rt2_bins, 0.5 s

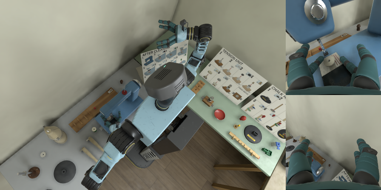R 303 -266 619, 78 56 -28, 61 -79 10, 112, tips 19 -66 131, 19 66 131, -19 66 131, -19 -66 131. L 290 133 87, 89 -37 -25, -43 -87 -24, 112, tips 19 66 131, 19 -66 131, -19 -34 131, -19 25 131. Base. Camera 0 307 1290, 18 -35 -92, -73 -68 12

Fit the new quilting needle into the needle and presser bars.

0 128 128 128 128 128 128 0 128 128 128 128 128 128 128 128 128 128 128 128 132 138 127 93 129 120 0 128 128 128 128 128 128 128 128 128 128 129 128 128 128 128
